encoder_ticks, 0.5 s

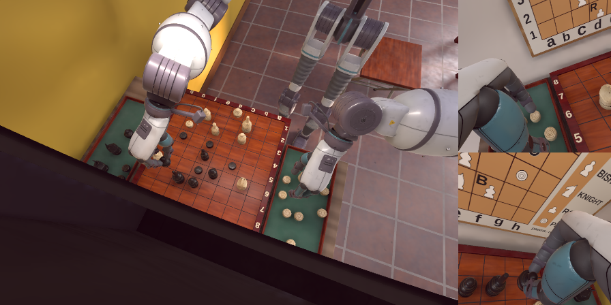R joints 49 30 -30 91 20 -82 40, 809 -261 167, 0 1 -100, 97 -25 0, 3, tips 21 40 153, 24 72 155, 9 55 83. L joints 61 43 -73 114 23 -79 92, 652 99 123, 8 -18 -98, -95 -33 -2, 28, tips 21 -25 154, 22 -92 155, 9 -54 93. Torso joints 553. Base. Camera 890 30 754, -31 -21 -93, -53 85 -1
2610,2389,1701,3079,2280,1114,2506,3,21,40,153,24,72,155,9,55,83,2747,2540,1220,3350,2309,1146,3099,28,21,-25,154,22,-92,155,9,-54,93,553,0,0,2048

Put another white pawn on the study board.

2641,2251,1644,3028,2118,1006,2679,1,22,47,151,25,66,153,9,55,83,2735,2640,1200,3408,2319,1159,3014,28,21,-25,154,22,-92,155,9,-54,93,554,0,0,2048
